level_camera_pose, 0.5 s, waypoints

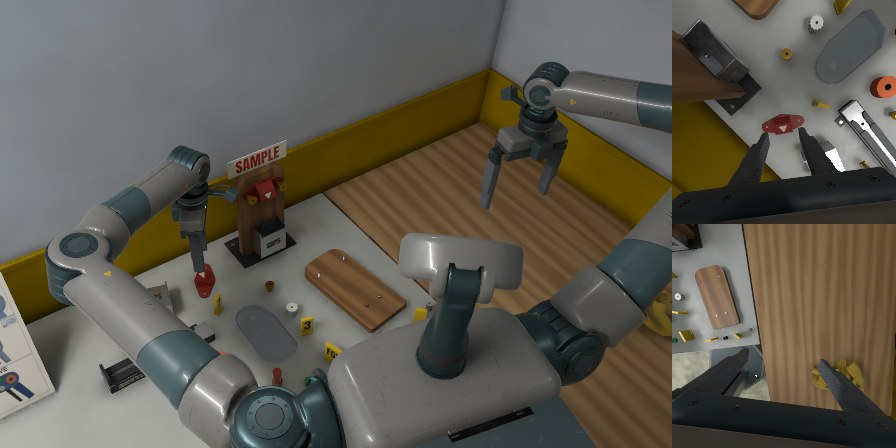R 413 928 1070, 0 100 0, 93 0 37, 128. L -249 1152 1077, 1 100 -1, 6 -1 -100, 54. Base. Camera 1239, 3 69 72, 100 -5 0
R603732518500600500593500537128 L438788519501600499506499400054 B500500500

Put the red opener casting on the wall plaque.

R603732517500600500593500537128 L437804519500600500512500401054
